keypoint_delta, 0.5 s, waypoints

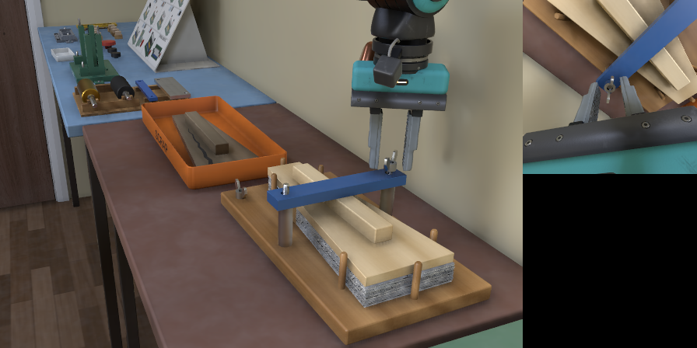R 166 280 689, 0 100 0, -99 0 16, 31. Camera 389, 0 40 92, 100 0 0

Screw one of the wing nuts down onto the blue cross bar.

R489498490524499496474499501
